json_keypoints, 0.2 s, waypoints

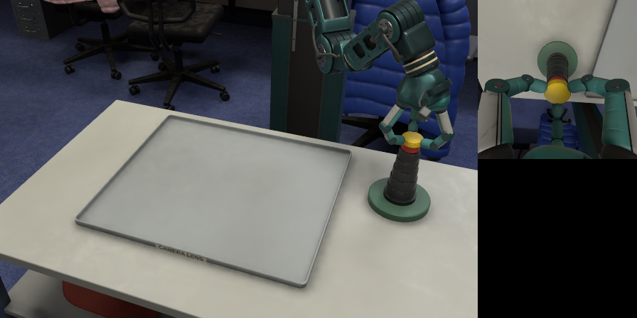R 465 337 161, 0 0 -100, -43 -90 0, 35, tips 0 -26 136, 23 13 135, -22 13 135. Base. Camera 1368 308 755, -75 -28 -60, -34 94 -1
{"arm": {"points": [464.7, 336.9, 280.8, 476.6, 361.8, 160.9, 452.9, 312.3, 160.8], "thumb": [0.0, -25.9, 135.5], "index": [22.5, 13.0, 135.5], "middle": [-21.9, 12.6, 135.5]}, "base": [0.0, 0.0, 0.000]}

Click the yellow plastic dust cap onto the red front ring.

{"arm": {"points": [464.6, 337.0, 280.8, 473.5, 355.3, 160.8, 456.1, 319.0, 160.7], "thumb": [0.0, -20.9, 133.5], "index": [15.5, 9.0, 132.5], "middle": [-14.9, 8.6, 132.5]}}
